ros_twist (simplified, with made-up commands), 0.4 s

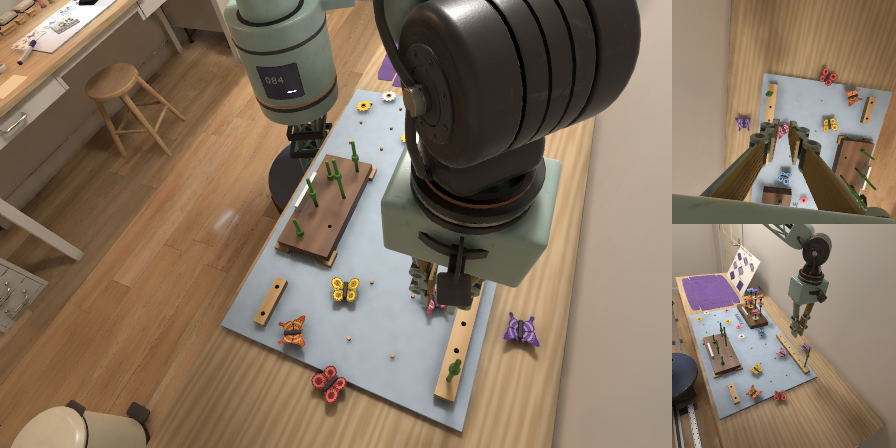R 904 400 1060, -3 -1 -100, -33 -94 2, 20. Base. Camera 1092 349 1531, -53 -17 -83, -7 99 -15

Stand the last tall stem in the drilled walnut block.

twist: {linear: {x: 0.133, y: 0.049, z: -0.053}, angular: {x: 0.00, y: 0.00, z: 0.00}}
gripper: {position: 0.020}
cmd_vel: {linear: {x: 0.000, y: 0.000}, angular: {z: 0.000}}
